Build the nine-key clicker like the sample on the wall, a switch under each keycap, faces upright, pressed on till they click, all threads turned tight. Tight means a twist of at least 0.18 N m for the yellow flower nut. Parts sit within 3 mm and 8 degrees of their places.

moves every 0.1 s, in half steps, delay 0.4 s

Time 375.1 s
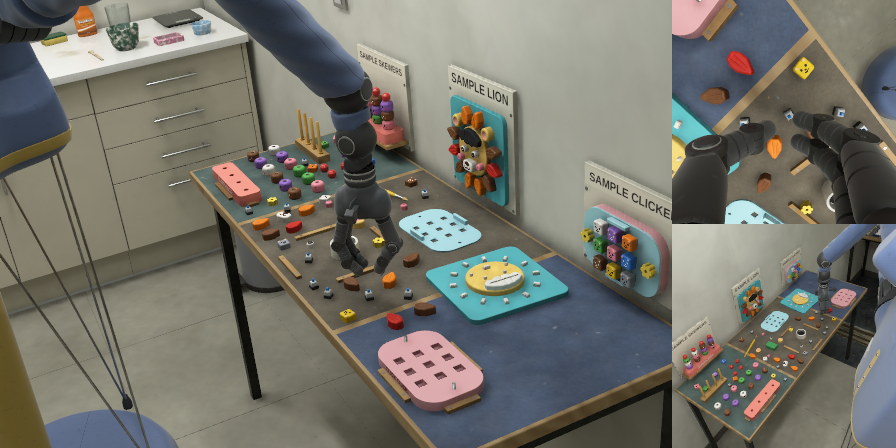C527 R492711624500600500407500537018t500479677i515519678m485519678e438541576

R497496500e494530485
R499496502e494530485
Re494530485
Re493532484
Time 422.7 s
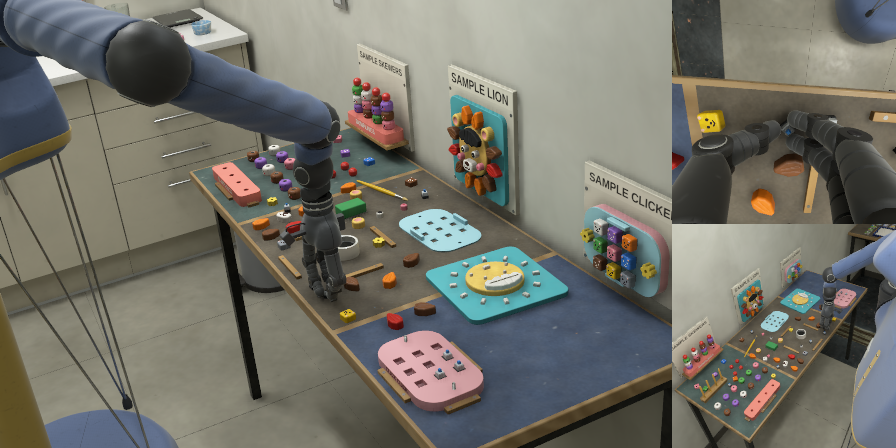C527 R470726630500600500457500590005t500485677i515513678m485513678e421580554

Rt500508496i500494497m500494497
R497496500
R497490500i500494498
R497480500e488506490
R497464500
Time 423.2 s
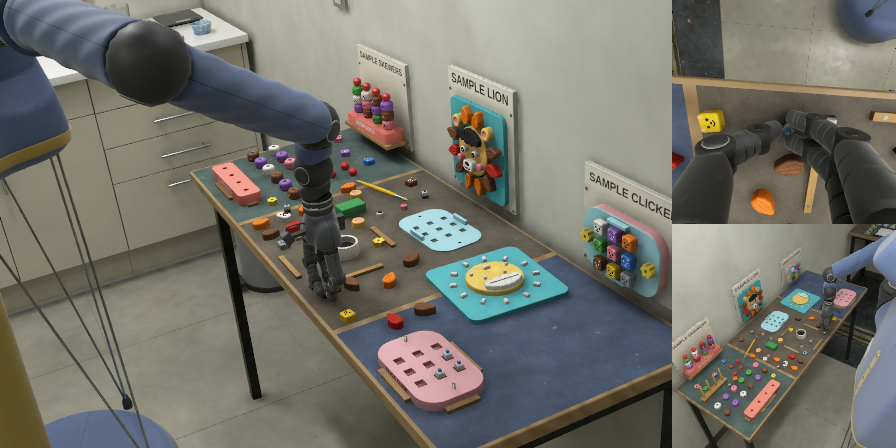C527 R470726630500600500457500590001t500487676i515512678m485511678e421580554

R500452497500498500500
R509442489500494500500
R523440472500490500500
R548456444500478500500
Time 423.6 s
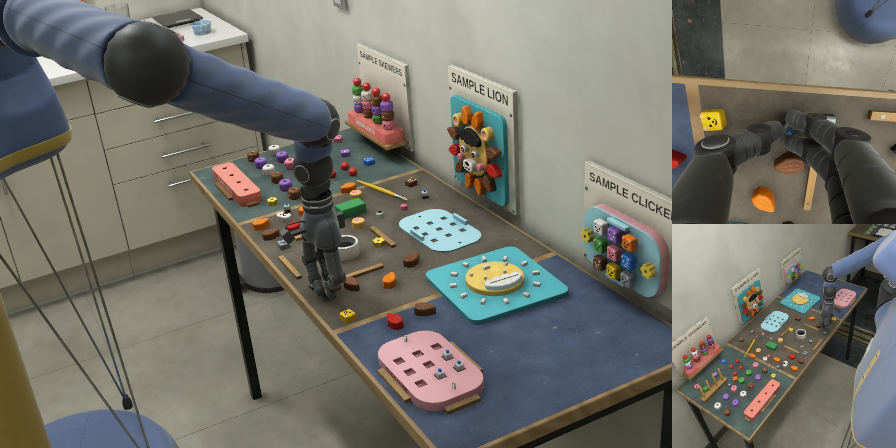C527 R470724630500600500457500590001t500488676i515511678m485511677e420580553

R571478419500468500500e485500490
R580492408499464502500e497500497
R581496406498464499500e505498504
R580496405498464499500e512498507
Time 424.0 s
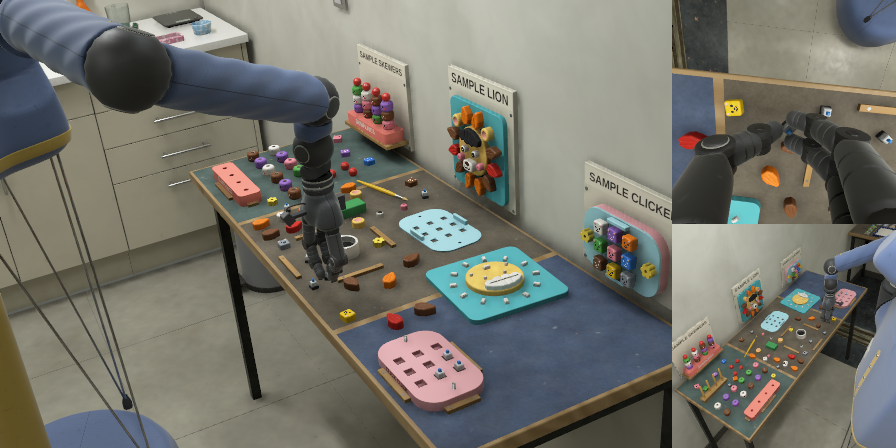C527 R473713626500600500453500588001t500488676i515511678m485511677e414580548

R578496407498464499500e520498514
R578498407497464497500
R580496408497464497500
R576496410497466497500
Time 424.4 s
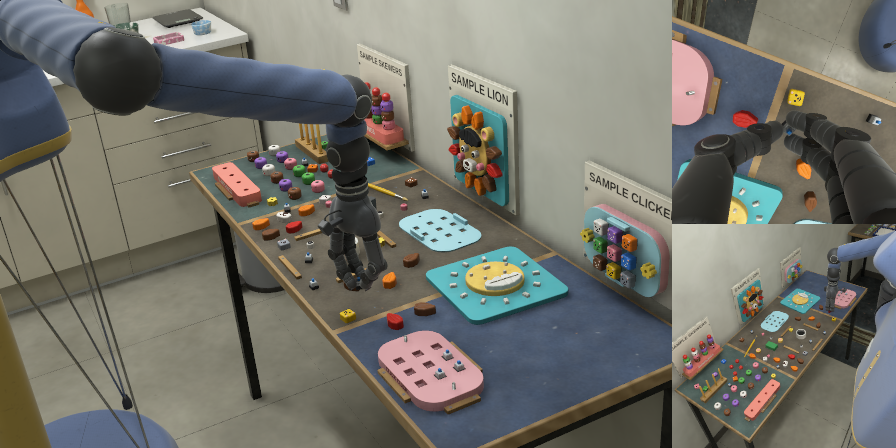C527 R492710605499600501429499571001t500488676i515511678m485511677e412579547

R568498419497470497500
R549500442500478497500
R531502466500486497500
R511500483497494497500
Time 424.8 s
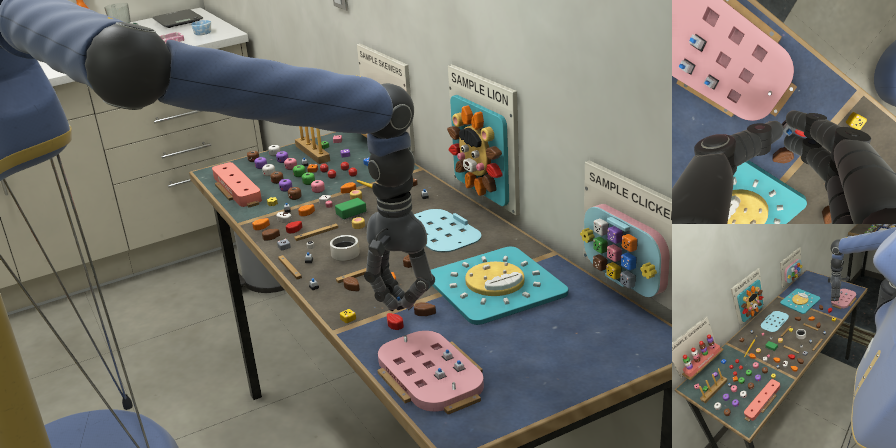C527 R510710584498600500413499549001t500488676i515511678m485511677e418578551

hold
hold
R496512502498504499500
R497530500500508500500
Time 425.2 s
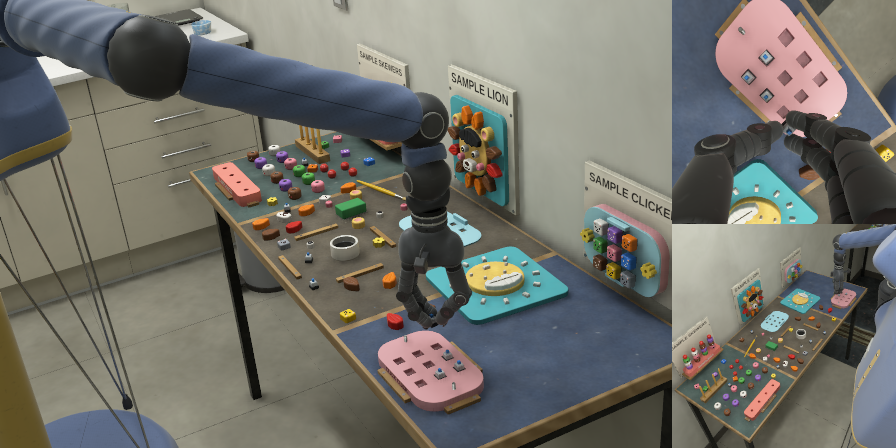C527 R519711573499600501407499536001t500488676i515511678m485511677e422577554

R497536500500508500500
R497532500498506499500
R494524501
R494514501501500498500
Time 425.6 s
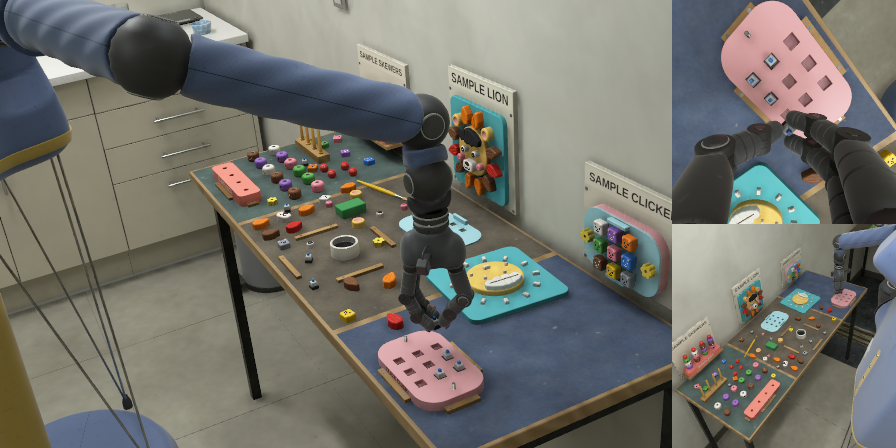C527 R520713573500600499407500537001t500488676i515511678m485511677e424578556

R496508499
R497506500
hold
hold
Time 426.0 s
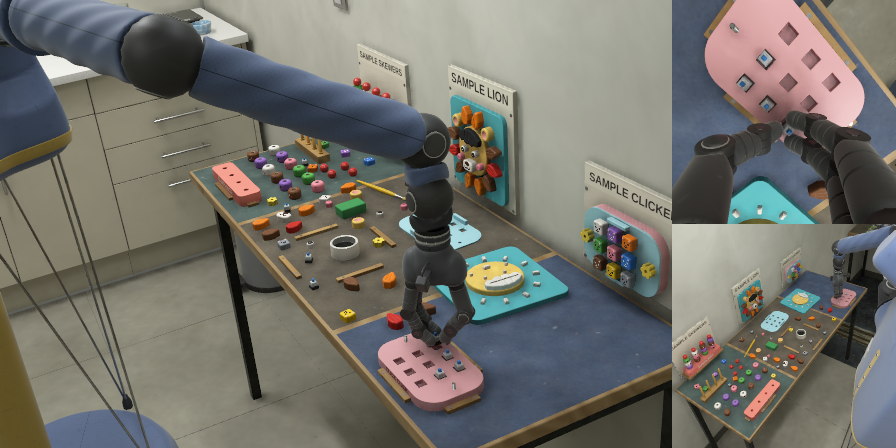C527 R520720573500600499409500541001t500488676i515511678m485511677e426578557

hold
Rt500503499i500497499m500498499
Rt500500499i500499500m500499500
Rt500498500i500502500m500501500
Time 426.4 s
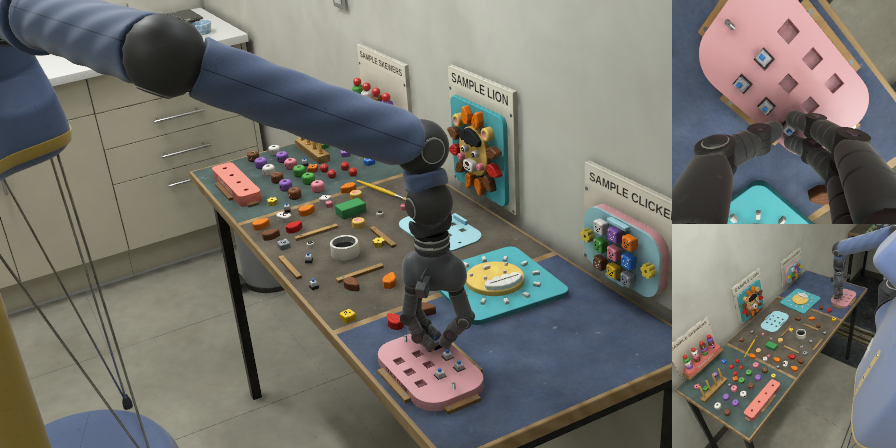C527 R520722573500600499408500540001t500488676i515511678m485511677e426578558

Rt500497500i500503500m500503500
Rt500497500i500505500m500504500
Rt500497500m500504500
Rt500497500m500503500
Ri500503500m500503500
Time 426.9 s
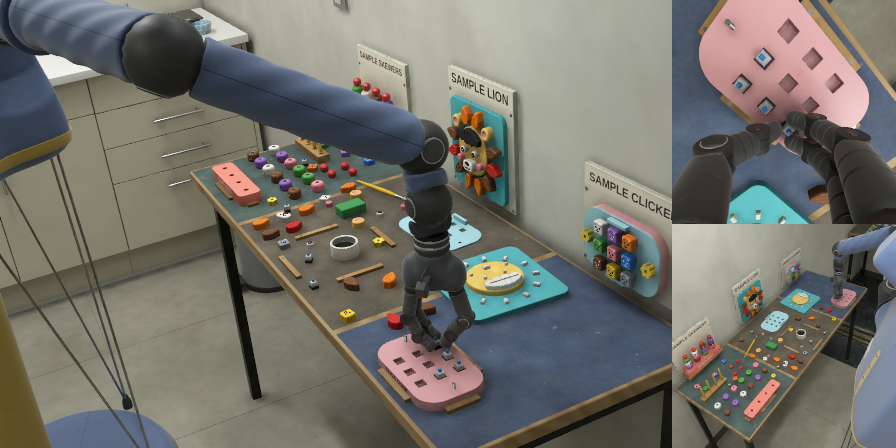C527 R520722573500600499408500540003t500486676i515512678m485512677e426578558

R497496500t500498501i500503501
Rt500498501
R497490500m500500501
R496482502m500499500e502510504
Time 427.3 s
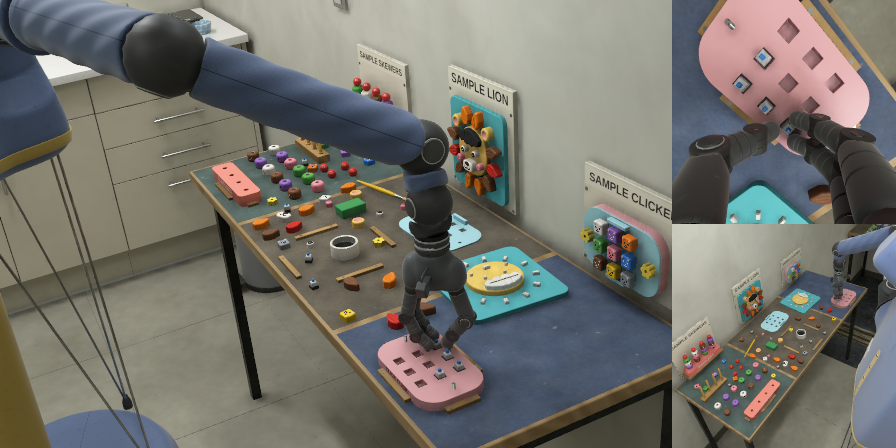C527 R520722573500600499408500540011t500483675i515516677m485516677e426578558

R496472502t500500501m500499500
R499460502m500500501
R491454505m500501500
R481452520m500501500
R461464545500496500500
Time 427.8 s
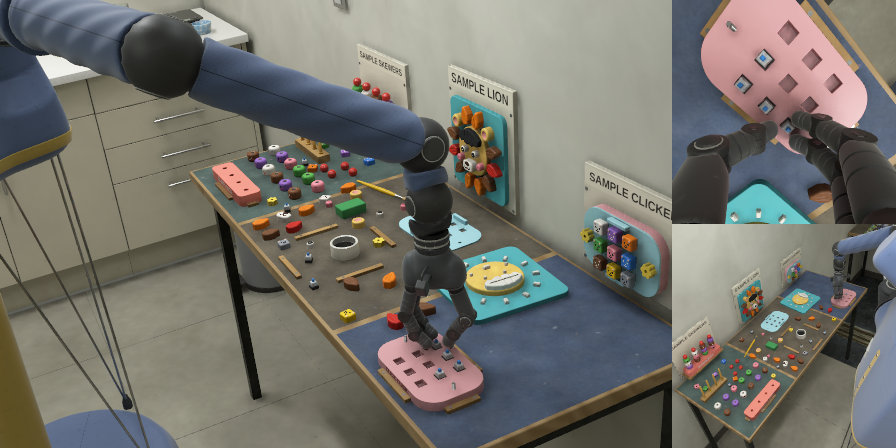C527 R520720573500600499409500540013t500481676i515518678m485517678e424579556

R438482573500492500500
R423494592502492501500e480500486
R419498594502492501500e484508487
R419498597502492501500
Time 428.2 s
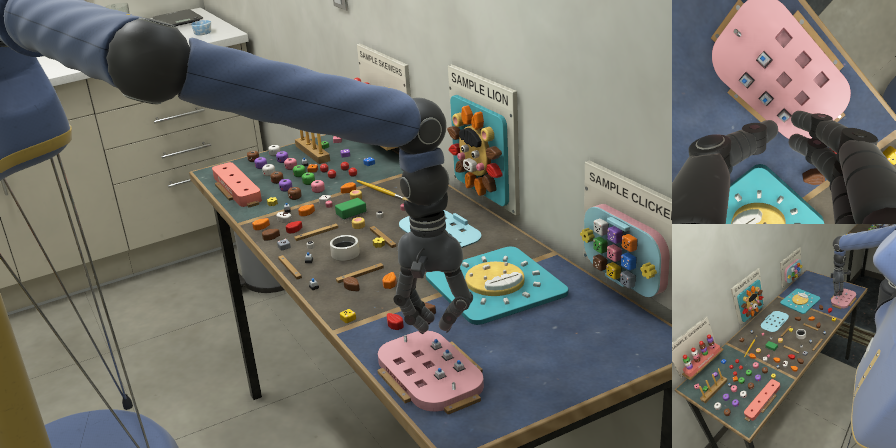C527 R518712575500600499408500540013t500481677i515518678m485517678e421578553

R418498595502492501500
R419498594502492501500e502502501
R418498595503492503500e509504505
R419498597503492503500e514500509
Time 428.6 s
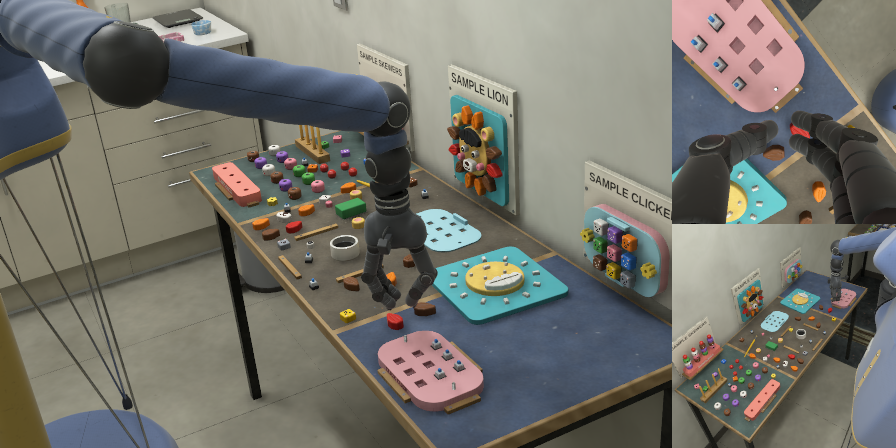C527 R503710593501600499406501535013t500482677i515518678m485517678e414578549

R418498595502490501500e517506514
R420498592502490501500e520504514
R427498587502492501500e526502519
R439502569500494503500
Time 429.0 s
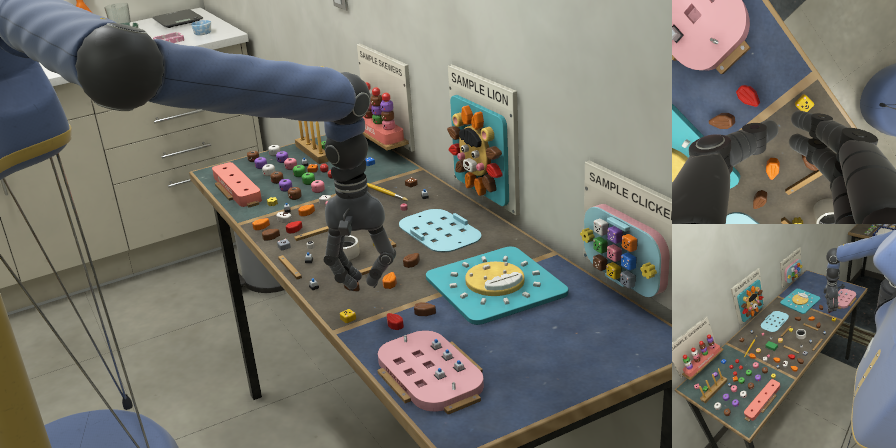C527 R484710616501600499404501528013t500482677i515518678m485517678e413578548

R458508548
R477510525502498501500
R490504510
hold
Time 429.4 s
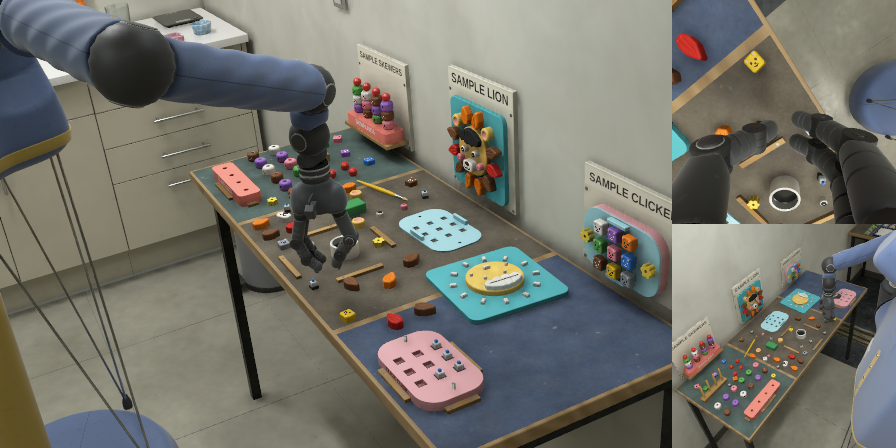C527 R469710634501600499403501522013t500482677i515518678m485517678e417578551

hold
hold
R496518499500504500500t500497500i500502500m500502501
R494540501500508500500m500502501
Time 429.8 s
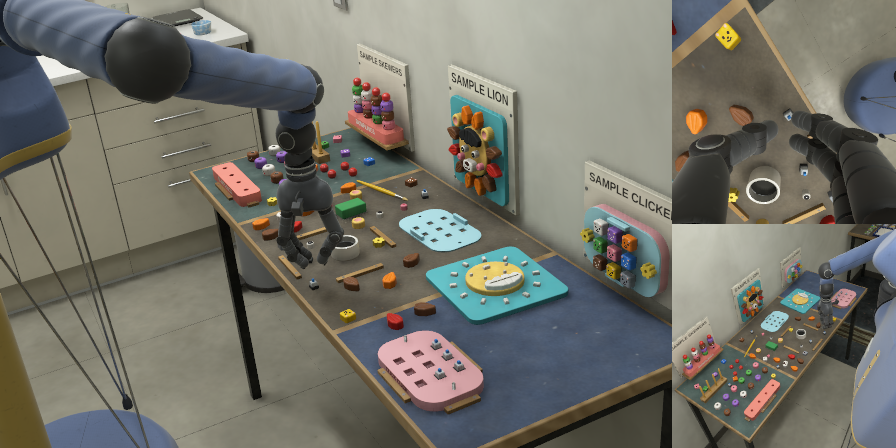C527 R463712641500600499402500520013t500482677i515518678m485517678e421578554

R494548501m500502500
R494544501500504500500
R496530499
R496518499
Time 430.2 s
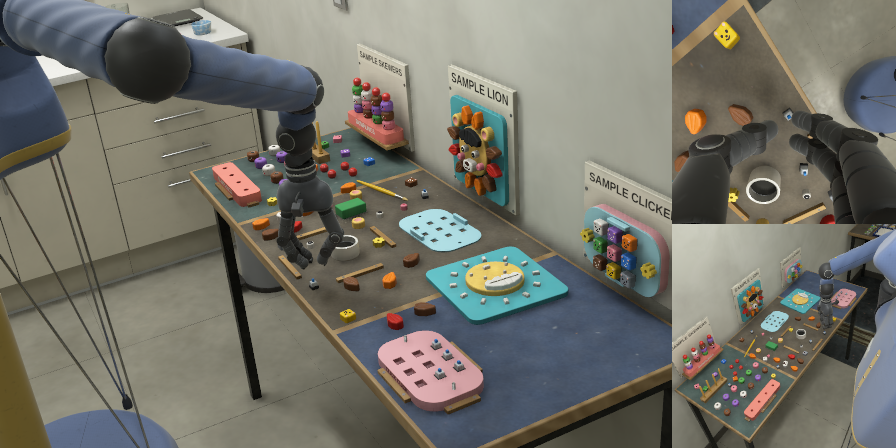C527 R463714641500600500402500522014t500481677i515518678m485518678e422578554

R496510502
R496506502
R497502500
hold
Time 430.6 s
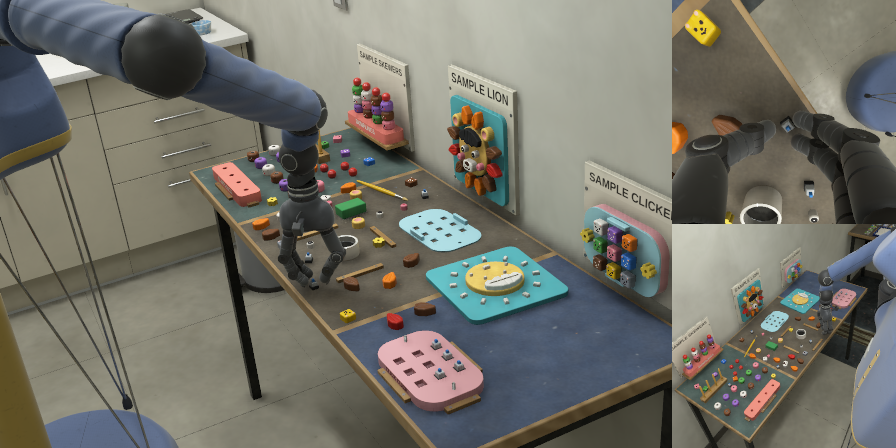C527 R463724641500600499403500525018t500479677i515520678m485520678e426579558

hold
Rt500505500i500495500m500496500
Rt500506500i500494500m500495500
Rt500506500i500494500m500495500
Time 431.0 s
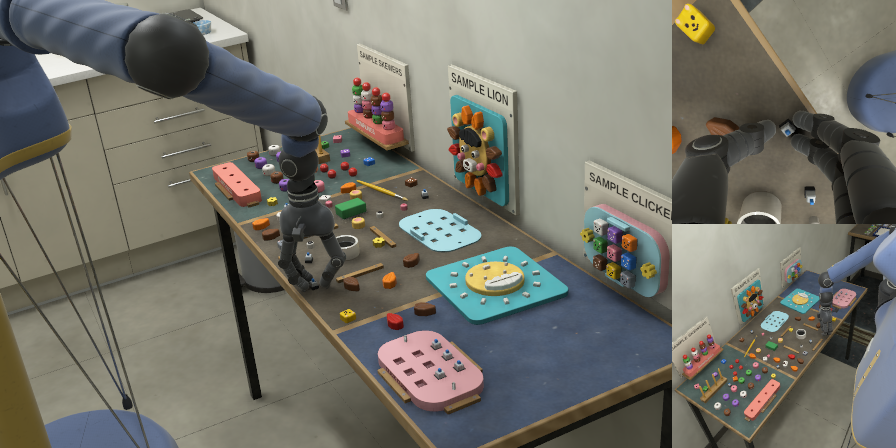C527 R463726641500600499403500525018t500479677i515520678m485520678e427579559

Rt500506500i500494500m500495500
Rt500506500i500494500m500495500
Rt500503500i500494500m500495500
Rt500503498i500498498m500498499
Rt500506497i500496498m500497498
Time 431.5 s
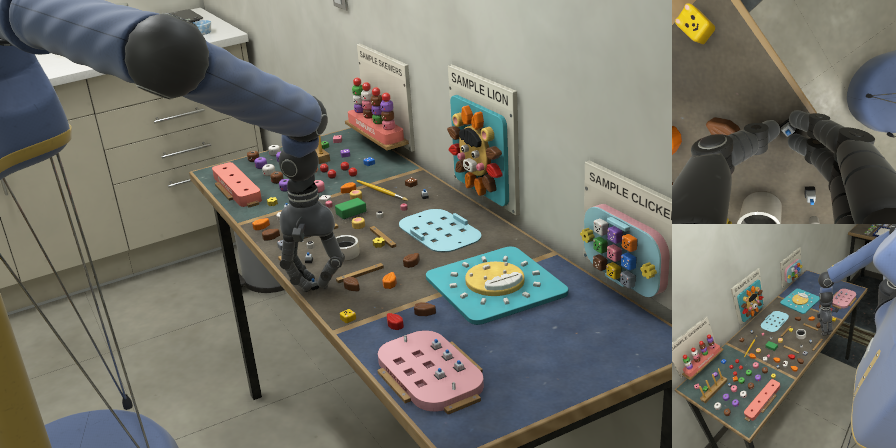C527 R463726641500600500403500525008t500484677i515515678m485515678e427579559

Rt500509496i500494497m500495497
Rt500509496m500494497
R497496500
R497488500
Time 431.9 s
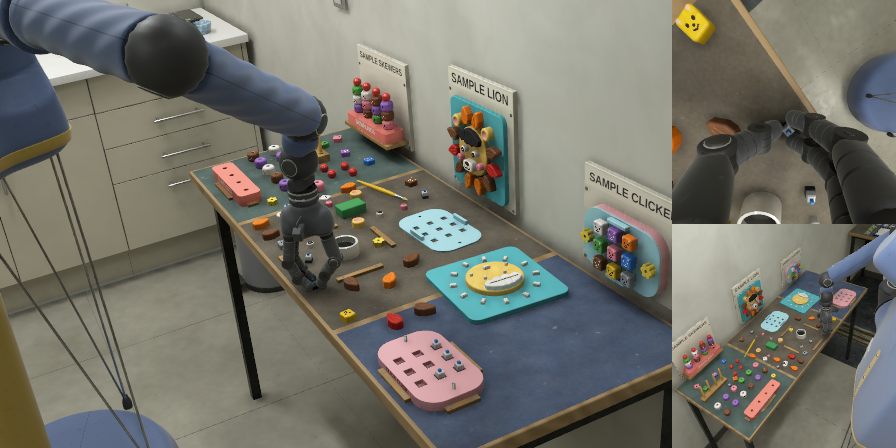C527 R463726641500600500403500525003t500486678i515511679m485513679e427579559

R497480500
R497466500e483502483
R498452499
R509442486
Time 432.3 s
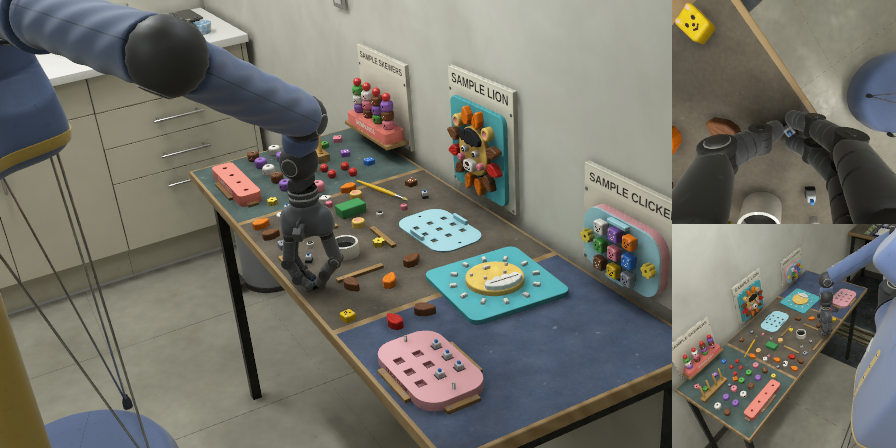C527 R463726641500600500403500525001t500488676i515511678m485513678e427579558

R520440470
R537456442500502500500
R552476416500504500500e454500468
R561490403500504500500e462504474
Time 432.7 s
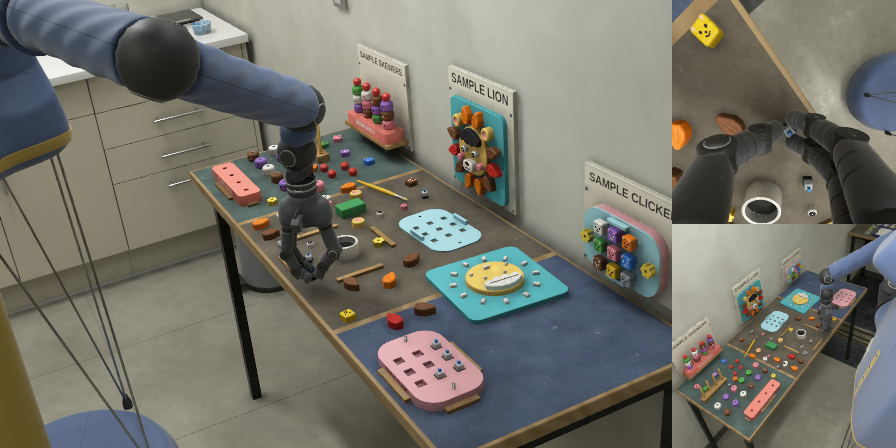C527 R463718640500600500403500525001t500488676i515511678m485513678e421579554

R561496403e475496483
R561498403498504499500e483494489
R561498403e486500491
R560496404498504499500e491502495
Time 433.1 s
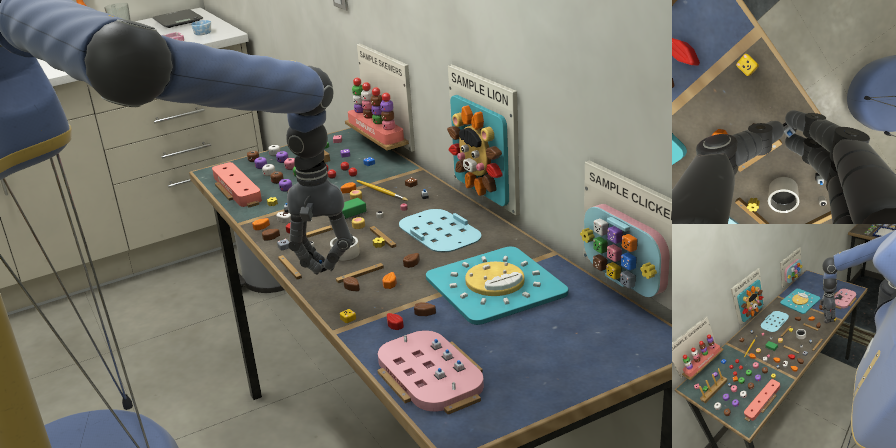C527 R471710628500600500404500526001t500488676i515511678m485513678e414578548

R560496404
R560496404498504499500
R560498404e515502510
R562496404497504497500e517504514
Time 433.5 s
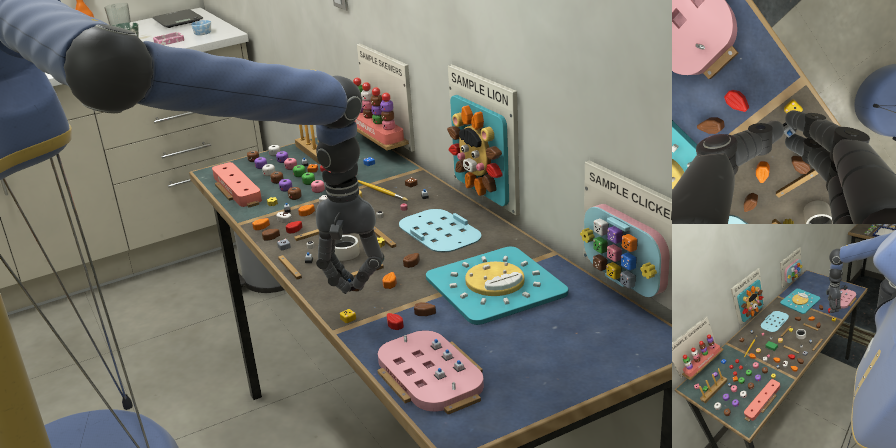C527 R485710607499600500404499529001t500488676i515511678m485513678e409578545

R561496405e529500518
R556498409498502499500e534504522
R551496418498504499500
R538498441
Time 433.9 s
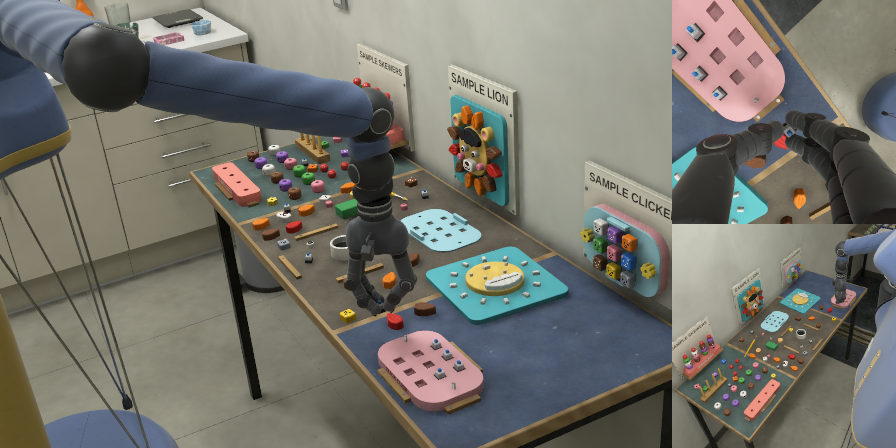C527 R499710585499600501405498531001t500488676i515511678m485513678e409577545

R522500464
R507500485497500497500
hold
hold
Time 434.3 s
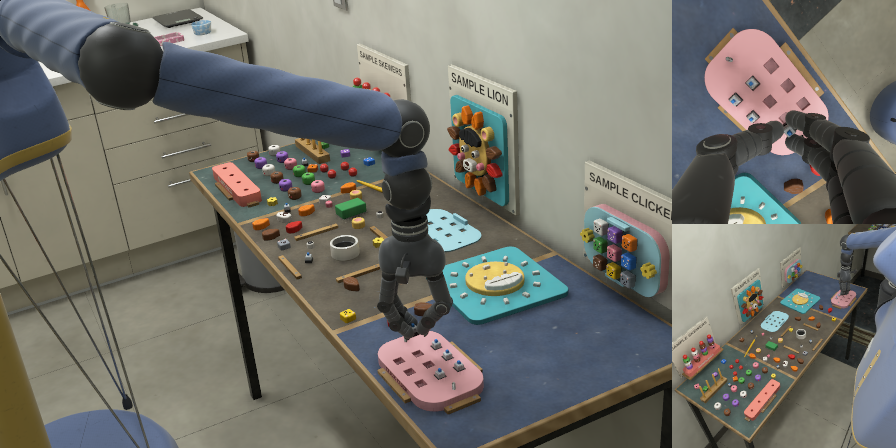C527 R513710563499600501406499534001t500488676i515511678m485513678e415577549

R497514500498496499500
R498530499498492499500
R498536499501492498500
R497532497
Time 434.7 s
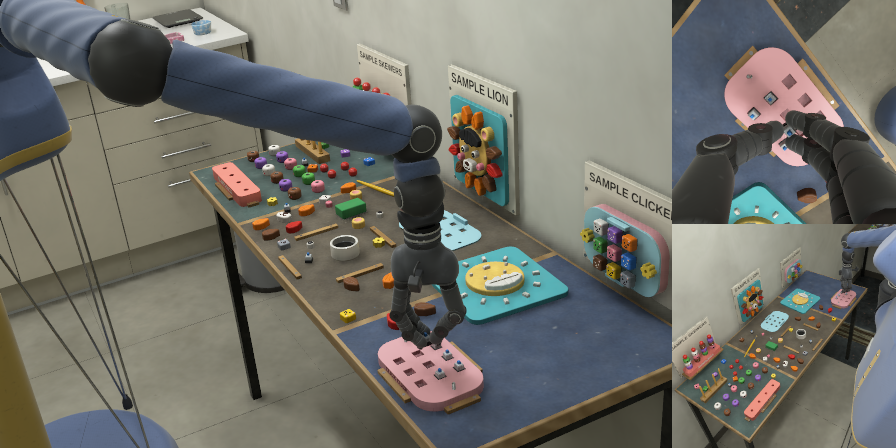C527 R515711560499600500406500534001t500488676i515511678m485513678e416577550

R497524500500498500500
R497514500
R497508500t500507497i500493497
R496506499
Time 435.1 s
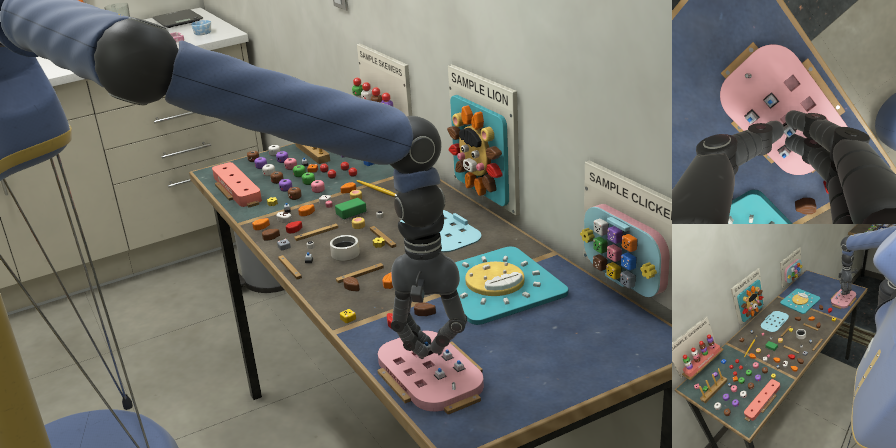C527 R515717560500600499405500530001t500488676i515511678m485513678e418578552

hold
hold
Rt500504499i500497499m500497499
Rt500501500i500500501m500500501
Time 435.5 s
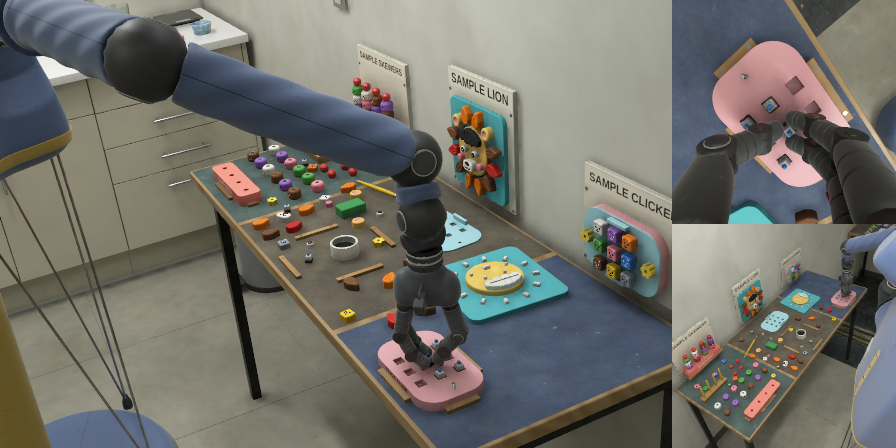C527 R515722559500600499404500529001t500488676i515511678m485513678e421578553

R496498502t500498500i500502500m500501500
Rt500497500i500503500m500502500
Rt500496499i500504499m500504499
Rt500494500i500505500m500505500
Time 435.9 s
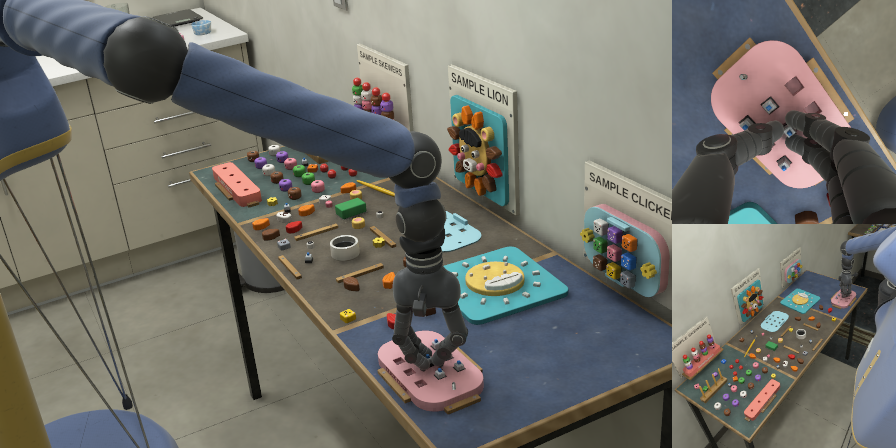C527 R515722559500600499404500529002t500488677i515511679m485513678e421578553

Rt500494500i500505500m500506500
Rt500494501i500505500
Rm500504500
R497496500t500498501m500499501
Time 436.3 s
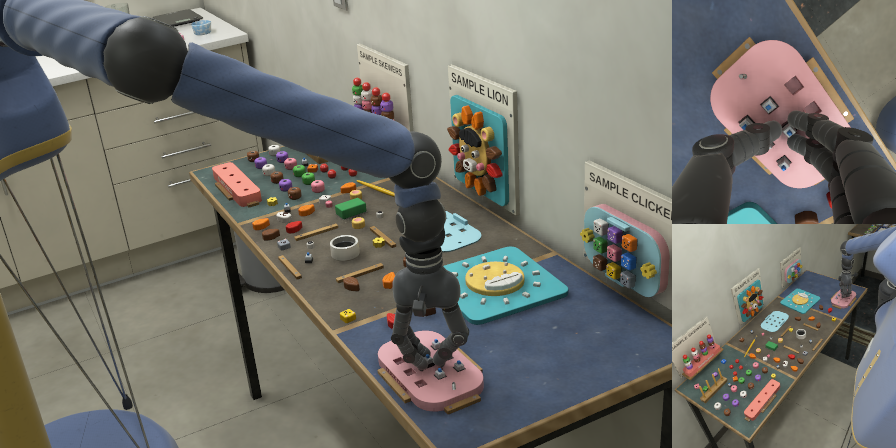C527 R515722559500600499404500529009t500484676i515515678m485517677e421578553

R497492500t500501500i500498500m500499500
R497484500t500505499i500495499m500496499
R497472500t500508497i500493498m500495498
R497458500m500495498e494504498
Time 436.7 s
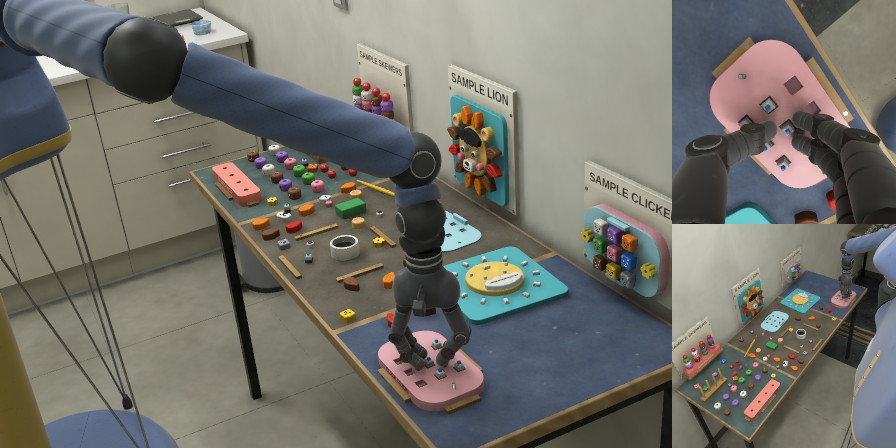C527 R515722559500600499404500529017t500480676i515519678m485521678e421578553

R492452509t500497501i500502501m500500501
R485454524501504498500i500504502
R472466550500508500500t500495502
R456484580500510500500e488502493
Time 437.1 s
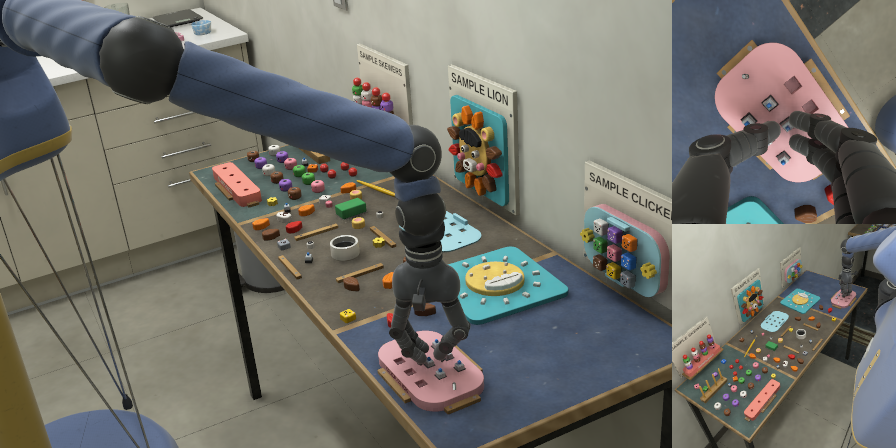C527 R515718559500600499404500529007t500486675i515514676m485517677e419577552

R446494598500512500500e488506493
R444498604502514501500e497506497
R444498604502514501500e502508501
R442498603502514501500e503508503
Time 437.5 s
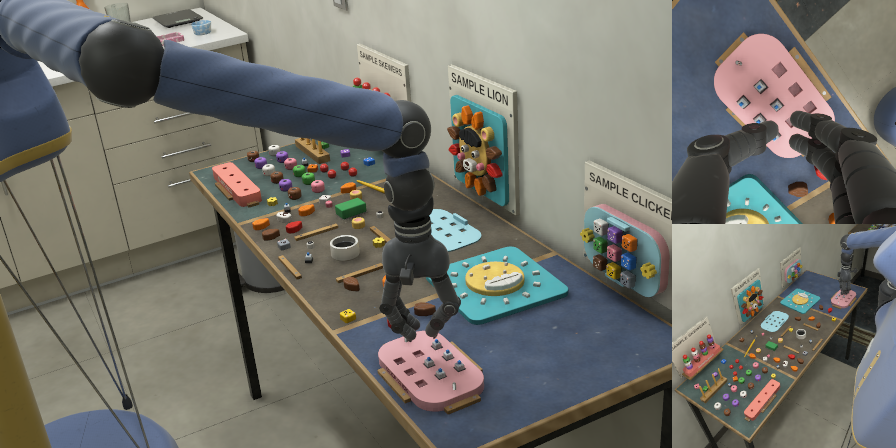C527 R510710570501600499406501534013t500482676i515517678m485518678e412577547

R442498603502514501500e512504507
R444498604503514503500e518502512
R445496602503514503500e520504514
R444496604502514501500e523506516
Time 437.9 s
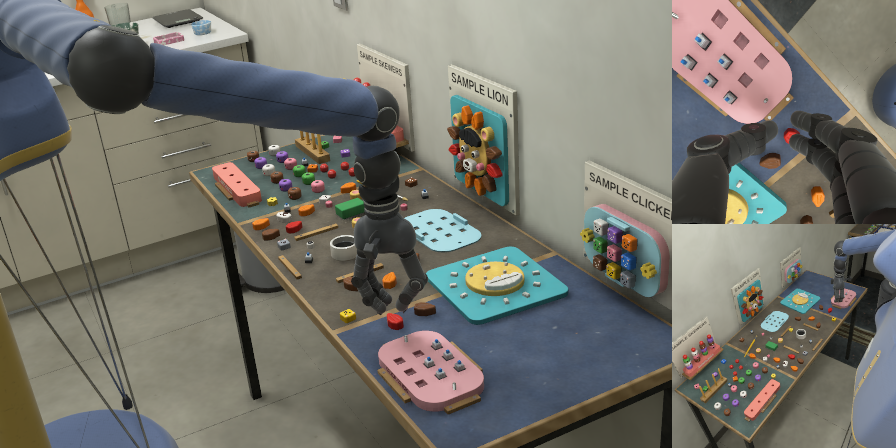C527 R498710593501600499410502544013t500481676i515517678m485518678e410578546

R442498603502514501500
R444498604502514501500
R442498603502514501500
R445496602502514501500
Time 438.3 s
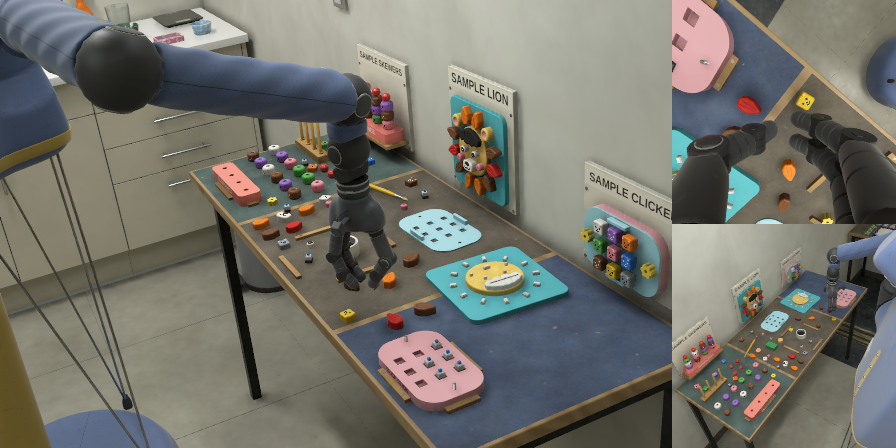C527 R486710615501600499415501553013t500481676i515517678m485518678e413579548

R445496602502514501500e548506539
R444496601502514501500e552506544
R445496597502514501500e552504550
R447496594502512501500e557504554
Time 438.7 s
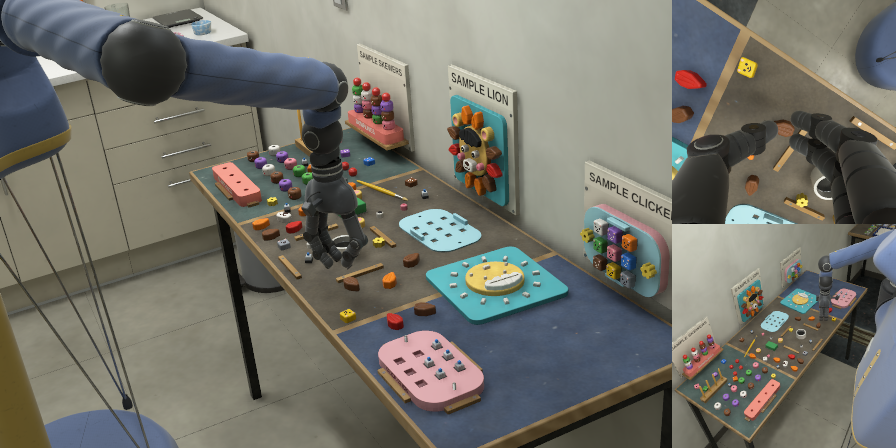C527 R475710635501600499421501561013t500481676i515517678m485518678e420579553

R457500578502510501500
R470508550502508501500
R483510525
R492504509
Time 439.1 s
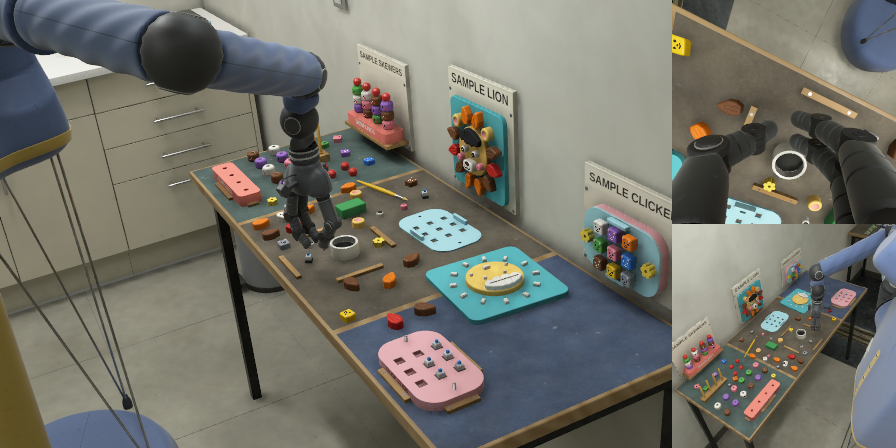C527 R464710657501600500428501569013t500481676i515517678m485518678e431580563

R496498502500500500500
hold
hold
R500518503500510500500t500498500i500503500m500502500
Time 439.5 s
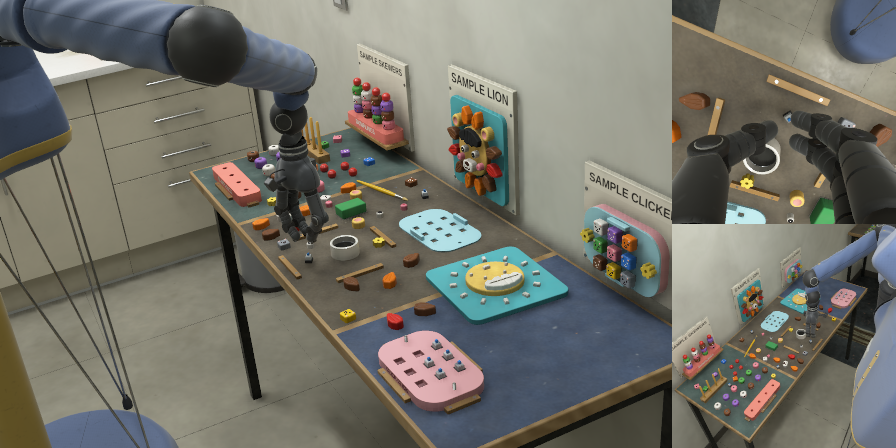C527 R458712668500600500431500572013t500481676i515517678m485518678e440581572

R501540506500518500500
R499548507500516500500i500502500
R501544506500510500500
R497532500
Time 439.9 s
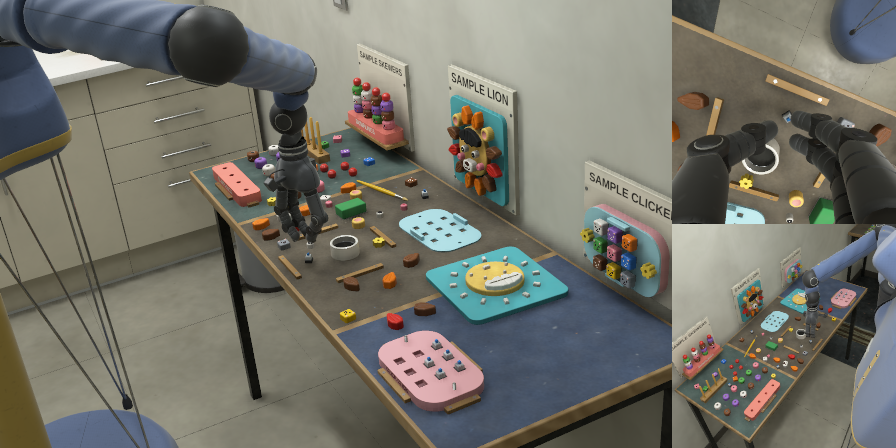C527 R458712668500600500432500573013t500481676i515517678m485518678e440581572

R496518502
R496510499501500498500
R497506500
hold
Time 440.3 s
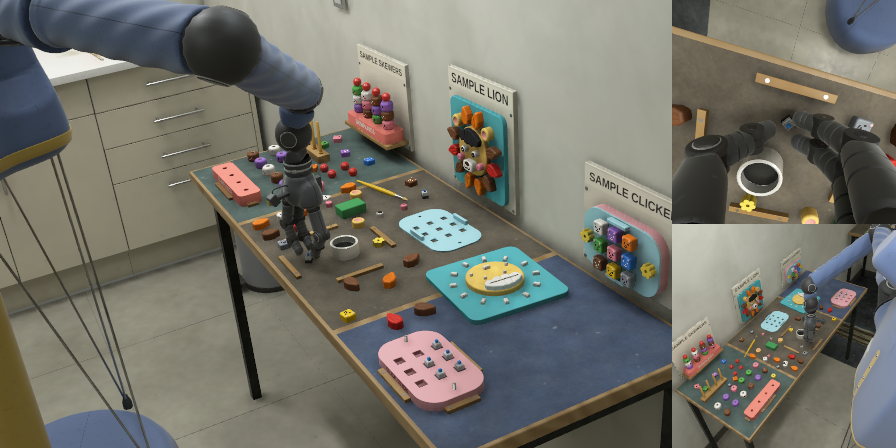C527 R459723669500600499440500580017t500479676i515520678m485519678e444582577

hold
hold
Rt500504500i500495500m500495500
hold
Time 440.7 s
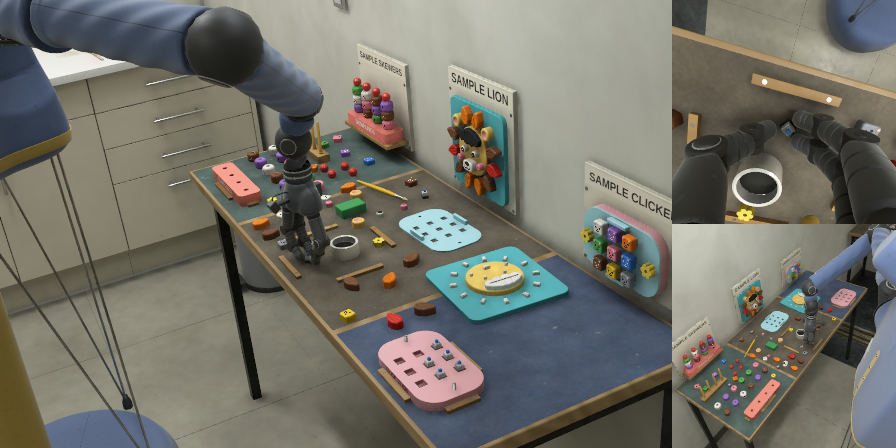C527 R459726669500600500440500580017t500479676i515520678m485519678e445583578

Rt500504500i500495500m500495500
Rt500504500i500495500m500495500
Rt500504500i500495500m500495500
Rt500504500i500495500m500495500
Rt500499500i500499500m500495500
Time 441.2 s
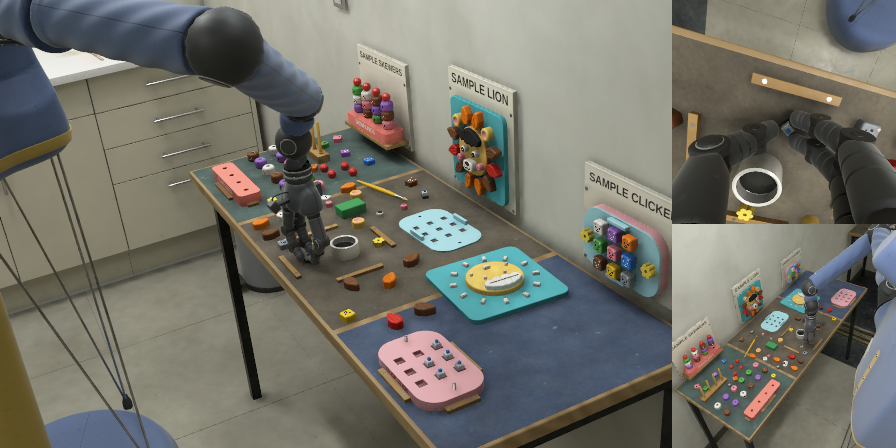C527 R459726669500600500440500580010t500483676i515516678m485515678e445583578

Rt500502499i500497499m500498499
Rt500506498i500495498m500497498
Rm500498498
R497494500t500506498i500495498m500497499
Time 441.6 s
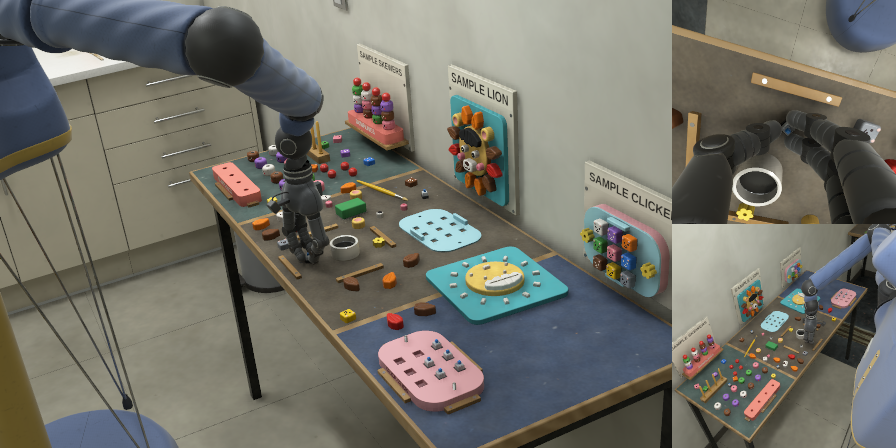C527 R459726669500600500440500580003t500486677i515512679m485511679e445583578

R497486500
R497472500
R497458500
R500448490
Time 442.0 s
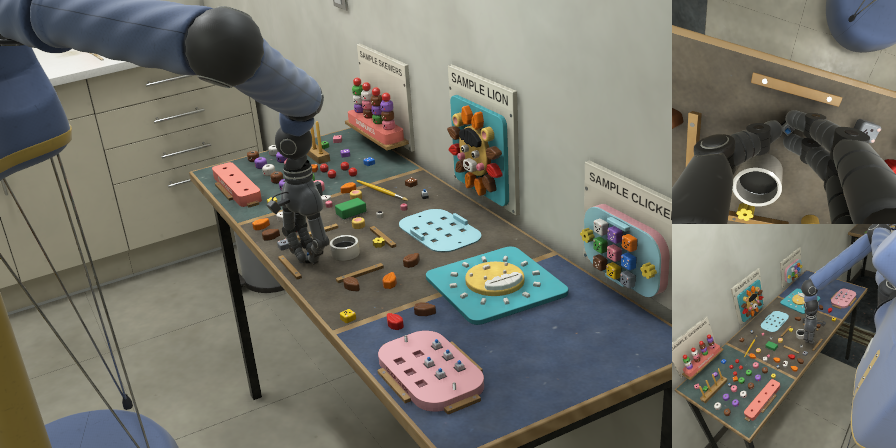C527 R459726669500600500440500580002t500486677i515511679m485510678e445583578

R507440475500496500500
R520446447500492500500t500506497m500496498
R534466414500488500500t500507497i500494497m500495498
R544486392500486500500t500508497i500493497
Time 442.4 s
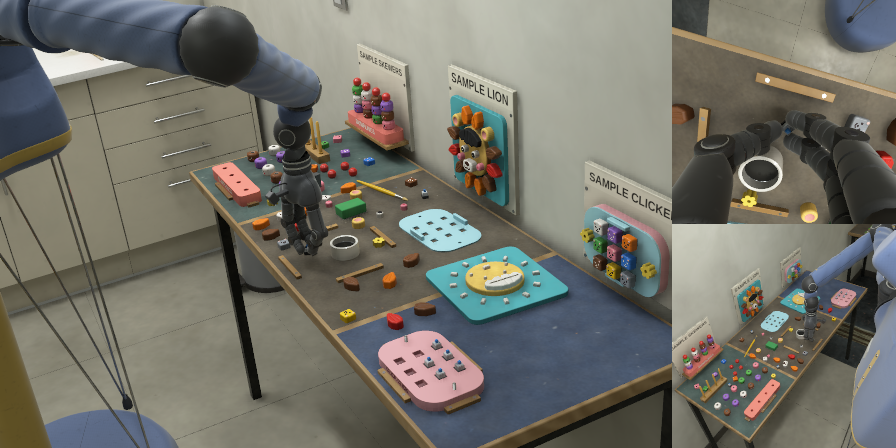C527 R459718668500600500440500580002t500486677i515511678m485510678e442582574

R548494384500484500500
R548496384498484499500
R548496387498484499500m500495498
R546498386498484499500
